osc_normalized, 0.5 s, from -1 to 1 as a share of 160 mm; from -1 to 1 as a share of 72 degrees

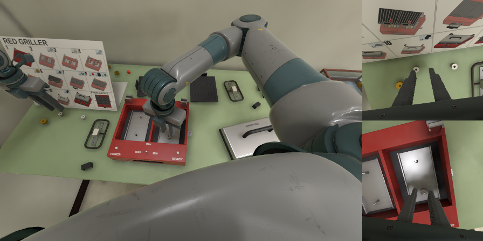R 359 -46 70, 0 0 -100, -69 -72 0, 27. L 631 399 66, 0 -1 -100, -39 -92 1, 33. Base. Camera 118 -19 586, 46 -16 -87, -32 -95 0

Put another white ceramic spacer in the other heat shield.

[0.658, -0.152, 0.100, 0.003, 0.000, 0.000, 0.57, 0.034, 0.064, -0.048, 0.000, 0.000, 0.000, 0.48, 0.000, 0.000, 0.000]
